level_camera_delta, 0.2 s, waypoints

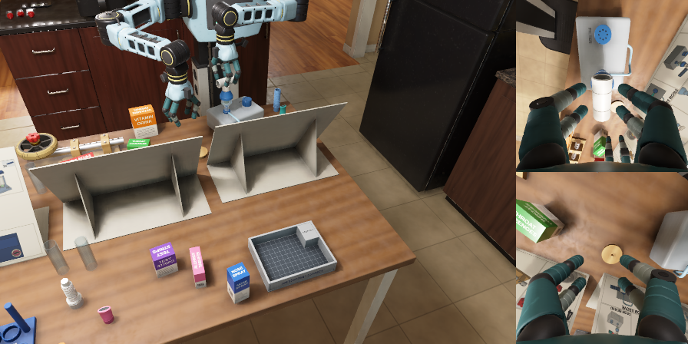R -229 712 1070, 0 100 0, 69 0 72, 48, tips 19 -32 131, 19 32 131, -19 32 131, -19 -32 131. L -93 651 1231, -1 100 0, 61 0 -79, 42, tips 18 29 131, 19 -29 131, -19 -29 131, -19 29 131. Base. Camera 1731, 2 66 75, 100 -3 0

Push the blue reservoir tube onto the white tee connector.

R512449511500480500502t500499500i500501500m500501500r500500500 L501461500500500500501t500500500i500500500r500500500 B500500500
